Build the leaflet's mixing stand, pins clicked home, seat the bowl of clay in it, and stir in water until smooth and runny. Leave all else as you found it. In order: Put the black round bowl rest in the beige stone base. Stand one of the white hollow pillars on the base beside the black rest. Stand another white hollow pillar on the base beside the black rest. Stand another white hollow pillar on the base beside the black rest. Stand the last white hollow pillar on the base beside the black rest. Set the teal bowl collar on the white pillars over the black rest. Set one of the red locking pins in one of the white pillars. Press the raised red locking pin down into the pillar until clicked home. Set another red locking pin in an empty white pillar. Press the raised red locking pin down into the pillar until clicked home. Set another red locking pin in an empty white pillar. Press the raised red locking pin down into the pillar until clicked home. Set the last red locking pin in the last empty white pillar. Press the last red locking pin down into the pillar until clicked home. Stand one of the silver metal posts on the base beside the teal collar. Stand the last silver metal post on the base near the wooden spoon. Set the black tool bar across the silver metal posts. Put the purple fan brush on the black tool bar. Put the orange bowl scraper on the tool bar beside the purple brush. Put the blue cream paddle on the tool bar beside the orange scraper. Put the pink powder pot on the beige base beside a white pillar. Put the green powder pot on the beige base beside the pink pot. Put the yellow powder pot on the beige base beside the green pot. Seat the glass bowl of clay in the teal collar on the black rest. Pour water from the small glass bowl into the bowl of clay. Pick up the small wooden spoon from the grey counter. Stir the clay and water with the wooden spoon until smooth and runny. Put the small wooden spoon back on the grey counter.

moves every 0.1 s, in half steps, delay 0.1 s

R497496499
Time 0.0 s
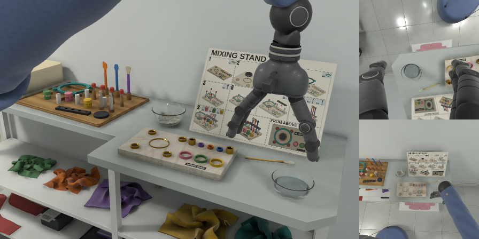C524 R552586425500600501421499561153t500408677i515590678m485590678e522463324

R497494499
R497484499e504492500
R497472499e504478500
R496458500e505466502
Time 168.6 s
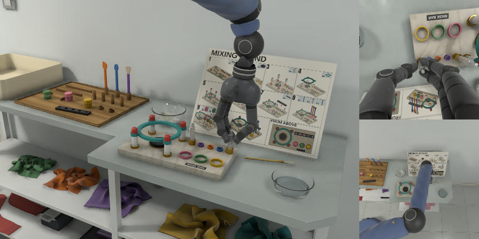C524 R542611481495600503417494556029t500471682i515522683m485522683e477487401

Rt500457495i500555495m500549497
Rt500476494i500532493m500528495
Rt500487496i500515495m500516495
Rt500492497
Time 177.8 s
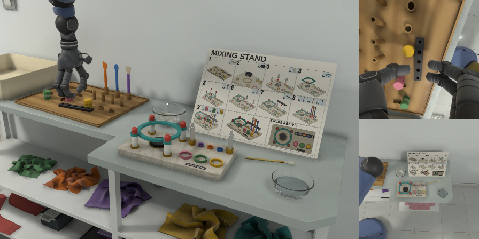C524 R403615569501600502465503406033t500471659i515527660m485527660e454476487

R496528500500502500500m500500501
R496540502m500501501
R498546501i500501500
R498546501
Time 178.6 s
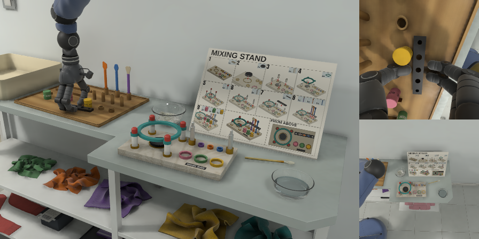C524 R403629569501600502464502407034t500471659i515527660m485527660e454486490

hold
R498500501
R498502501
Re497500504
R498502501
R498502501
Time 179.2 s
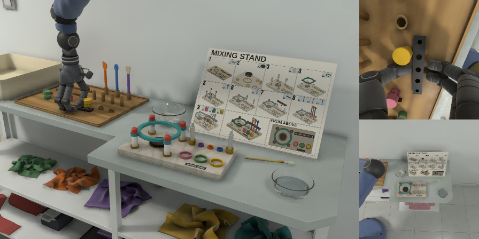C524 R403629569501600502464502407034t500471659i515527660m485527660e454486490

hold
Rt500505500i500496501m500496501
R498502501
Rt500505500i500495501m500495501
Rt500503500i500495500m500495500
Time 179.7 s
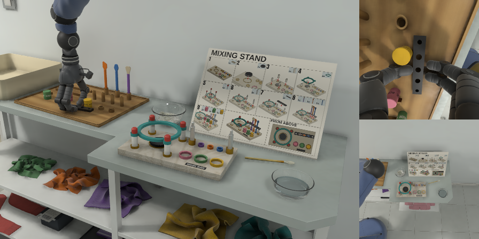C524 R403629569501600502464502407026t500476659i515524660m485523660e454485491

Rt500503500i500495500m500495500
Ri500495500m500495500
R498502501t500498499i500500501m500500501
Rt500500499i500499500m500499500
Rt500501499
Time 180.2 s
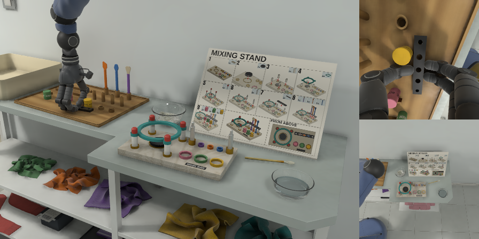C524 R403629569501600502464502407022t500476658i515520660m485520660e454485491

R498498501t500503499
R497492499i500499500m500499500
R497486499t500503499m500498500
R496482497i500498499
R496480497
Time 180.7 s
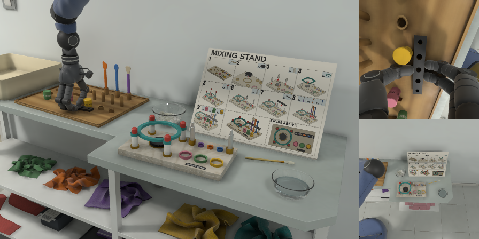C524 R403627569501600502464503407021t500477658i515520660m485520660e454484490

R496482495
R496486497
hold
hold
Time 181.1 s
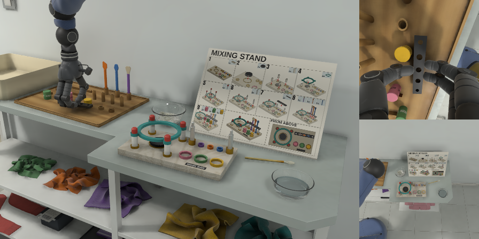C524 R403625568501600503464503407021t500477658i515520660m485520660e454483489

hold
hold
R496478502
R503456496
R530446479
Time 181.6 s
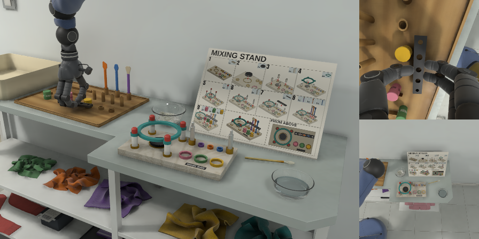C524 R403624568501600502464503407021t500477658i515520660m485520660e454482489

R560450459e531462435
R587460441498502501500e540466415
R604466434e545474402
R608474430e543482398
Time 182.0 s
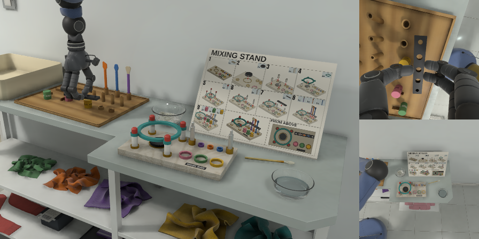C524 R417613559501600502463503407021t500477658i515520660m485520660e462473471

R607474430t500502500m500497499e538482398
R605474431499502498500e533484401
R607474430e528484403
R607476430497502499500e524488405
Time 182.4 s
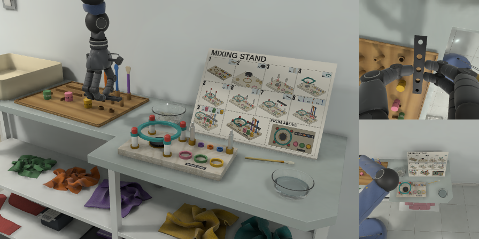C524 R437609546501600503463503407021t500477659i515520660m485520660e468469455

R608478430e519492409
R607482430e521510408
R608484430500502500500e524530400
R608486430
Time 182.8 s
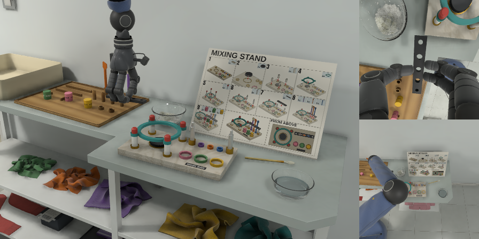C524 R463604530501600502462502408018t500478659i515519659m485518660e473469429

R607490428499502498500t500502499i500498500
R607492430t500503500i500498501m500498501
R607494430497502499500t500504500i500496501m500496501e511538433
R608494430t500504501i500496501m500496501e509536438
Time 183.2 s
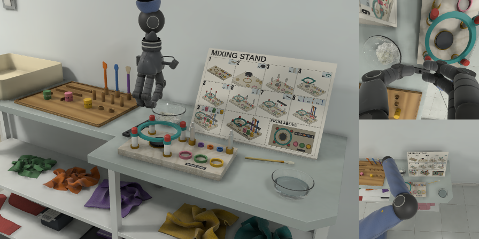C524 R483603516500600502461502408015t500480658i515517659m485517660e475471416

R609498427t500504500i500495500m500495500e504524447
R605498431499502498500t500504500i500495500m500495500e501512460
R566498456t500504500i500495500m500495500e501508478
R521496484t500504500i500495500m500495500
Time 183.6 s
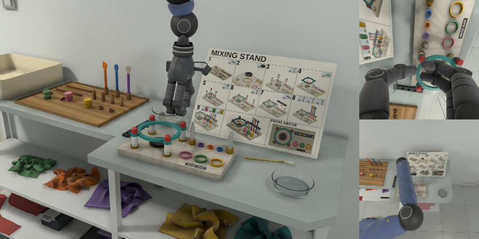C524 R509603500500600502460501409004t500485659i515512660m485511660e475476402

Rt500504500i500496500
Rt500504500i500497500
R496496502500496500500t500494500i500508500m500508500
R492496506497488504500t500484501i500517500m500517500
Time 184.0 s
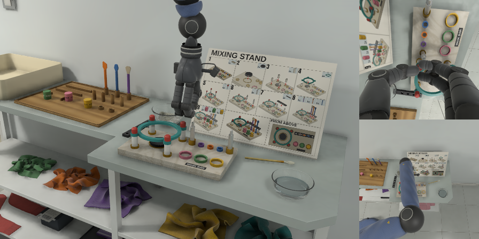C524 R509603499500600501460501408000t500490659i515507660m485507660e475476402

R480496514494476505500t500477501i500524500m500524500
R466496527488460508500t500478505i500527510m500527510
R457494536485448509500t500479513i500526517m500526517
R453494542484440512500t500480516i500517514m500517514
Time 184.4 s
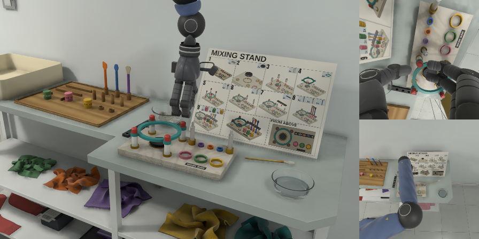C524 R505602503496600495481495402046t500466662i515534666m485534666e475473414

R451496541484436512500i500511508m500512508e486478612
R451498541484434512500i500505503
R451498541482436508500
R449500542479436503500
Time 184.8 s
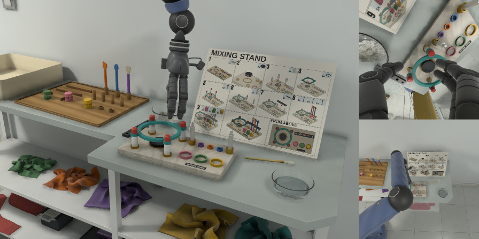C524 R497603510493598483522484404078t500449677i515550677m485550677e473469431

R446502541478436499500t500499499
R444504541477434498500t500499500
R446506541479436497500
R451506536480442496500e454488605
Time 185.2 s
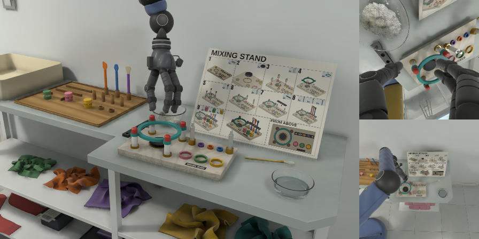C524 R485604519507594465566470432081t500448677i515551678m485550678e464464461

R459508530484450499500e459492587
R472514520490466498500
R483518510496484500500
R494512501497494499500
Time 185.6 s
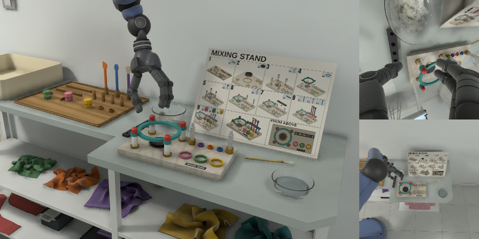C524 R479607524520590460583463458081t500448677i515551678m485550678e458463473

hold
hold
hold
hold
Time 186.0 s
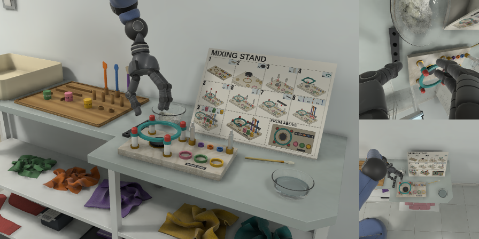C524 R479608525520589460584463460081t500448677i515551678m485550678e457463474

R496514502
R496534502
R496542500
R496536500
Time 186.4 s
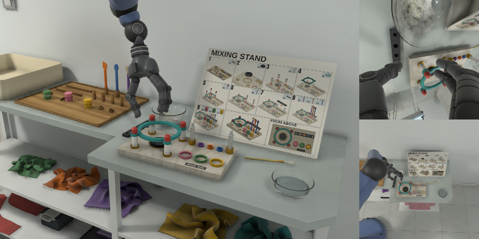C524 R478611525520589460584463460081t500448677i515551678m485550678e458466475

R496526502
R496518500
R497512499
R497508499
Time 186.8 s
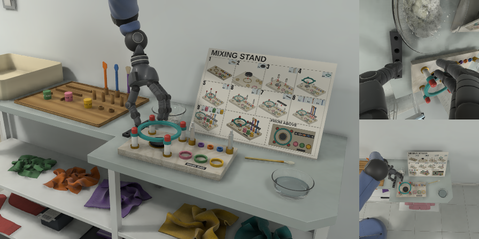C524 R478618525520589460584463460081t500448677i515551678m485550678e458470477

hold
hold
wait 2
R496498500
R489498505t500499500
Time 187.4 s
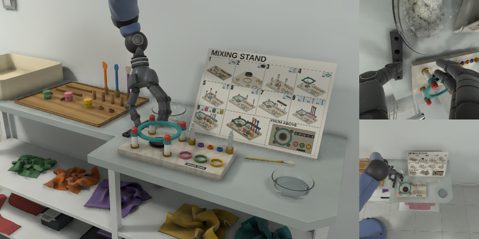C524 R478619525520589460584463460080t500449677i515551678m485550678e459471477

R481498511
R476498515
R474498515
R474498515t500498500
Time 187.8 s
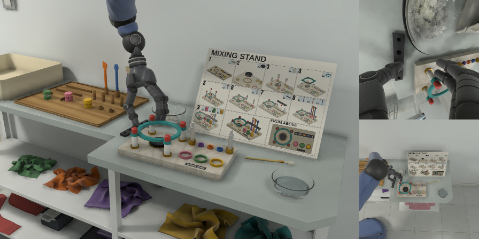C524 R475619527520589460584463460080t500449677i515551678m485550678e457472479

R476498515
R478498515
R479496512
R486492507t500498500
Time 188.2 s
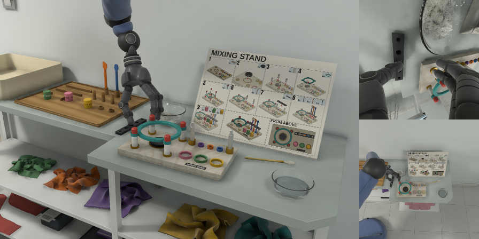C524 R470619530520589460584463460080t500448677i515551678m485550678e456472482

R493484503
R498474501t500501500
R497468499t500501500
R497476499
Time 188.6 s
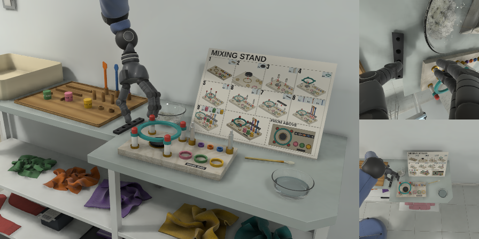C524 R469616531520589460584463460081t500447677i515551678m485550678e456469481

hold
hold
hold
hold
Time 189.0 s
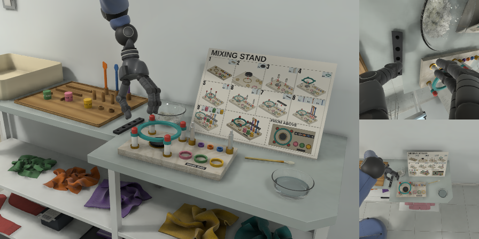C524 R469614531520589460584463460081t500448677i515551678m485550678e456469481

R492492502508502503500t500504500i500496500m500496500
R486490504517504508500t500511491i500488488m500488488
R478492506532504516500t500512488i500488488e544490409
R469500510541506523500t500512484i500487484m500488484e560504373
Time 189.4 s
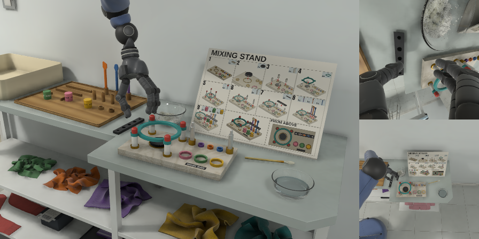C524 R468614531518592464584467457071t500452675i515546676m485545676e458468476

R465500510547508525500t500510489i500489491m500489491e565520351
R468504511546508523500i500490495m500490495
R476510509534504517500t500504497i500498498m500497498e542544392
R484514508518502511500t500503499i500497499m500497499e528544436
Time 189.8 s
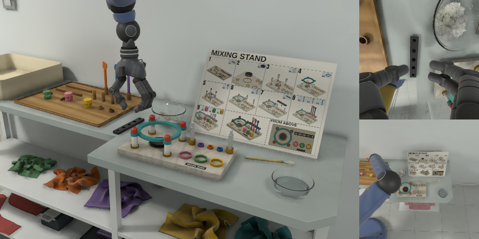C524 R462615534502600493585494447041t500467659i515530661m485530661e469469449

R489510505509502505500t500504500e515534471
Rt500494506i500497500m500497500e507516486
Rt500501500i500501500m500501500
R499498498500500500500t500503499i500499500m500499500
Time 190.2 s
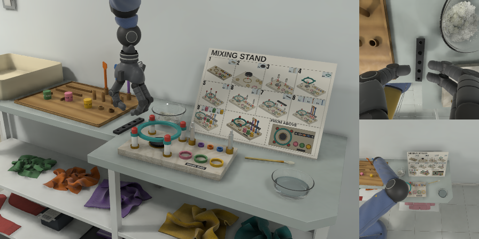C524 R460617536498600502584503446038t500467661i515527660m485527660e473475441

R499500498t500507496
R499512498500498500500t500504498i500498499
R498526496500496500500t500501500i500499500
R498540496t500499500i500500501e511552499
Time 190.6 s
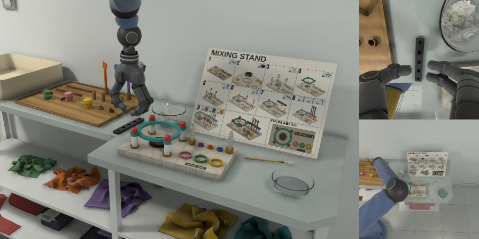C524 R460618535498600502584503446032t500473658i515527660m485527660e473475441

R496548497t500499501i500501501e514570496
R497548499e511564499
R496540502e504544509
R495520503e501518506
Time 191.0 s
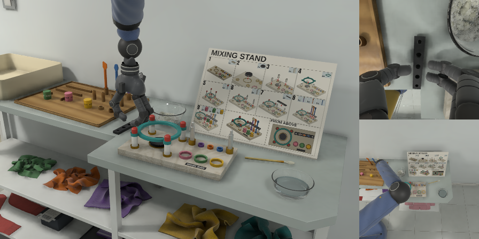C524 R460629535497600501585503447033t500472659i515527660m485527660e475487441

Re500510504
hold
hold
hold
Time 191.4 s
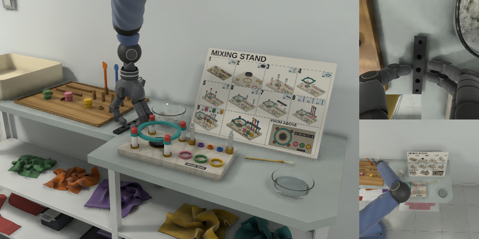C524 R460630535498600502585503447033t500472659i515527660m485527660e475488441

hold
R498502501
hold
R497502499m500501501
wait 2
Rt500505500i500496501m500496501
R496504500
Rt500505500i500496501m500496501
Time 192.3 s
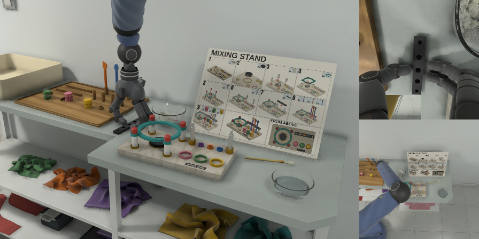C524 R460631535498600502585502447031t500473659i515526659m485526659e475488441

Rt500503500i500496501m500496501
Ri500496501m500496501
Rt500503500i500496501m500496501
Rt500499499i500501500m500501500
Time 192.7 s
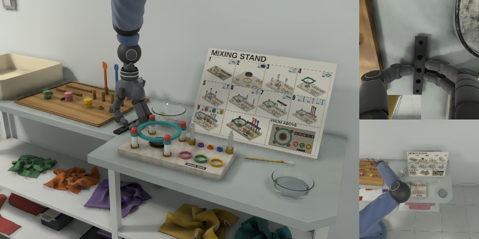C524 R460631535498600502585502447021t500477659i515521660m485521660e475488442

Rt500501499i500500499m500500499
R498502501
R498496501t500502499i500498500m500498500
R497488499
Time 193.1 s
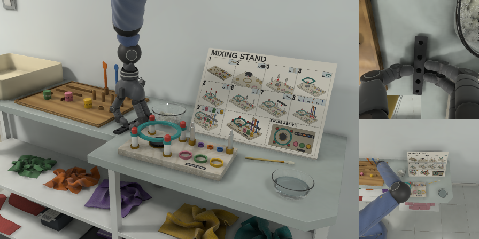C524 R460631535498600502585503447022t500477658i515521659m485521659e475488442

R497482499
R496478500
R496480500
R496484502
